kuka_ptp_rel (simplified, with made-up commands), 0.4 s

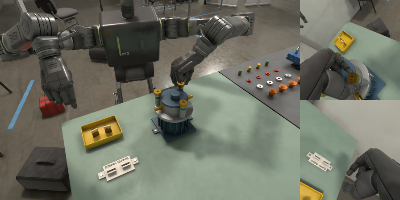R joints 119 50 -79 95 -95 82 -148, 565 -220 1050, 0 1 -100, 97 26 0, 7, tips 15 31 124, 15 63 125, 6 44 74, -10 40 66, -22 39 60. L joints 116 52 -88 101 127 -75 -43, 454 151 981, 1 1 -100, 5 100 1, 12, tips 17 -28 125, 15 -67 125, 6 -45 63, -10 -43 56, -22 -42 51. Torso joints 176. Base. Camera 1037 -51 1417, -76 10 -65, 17 98 -5

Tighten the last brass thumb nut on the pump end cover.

R: PTP_REL {A1 0.14, A2 0.06, A3 0.06, A4 0.16, A5 0.04, A6 0.11, A7 0.09}
R: GRIP(7.3)
L: PTP_REL {A1 -2.45, A2 -7.34, A3 2.10, A4 -9.59, A5 5.22, A6 -14.56, A7 -21.87}
L: GRIP(0.0)
L: SET_thumb({thumb_x -1.7, thumb_y 0.4, thumb_z -0.8})
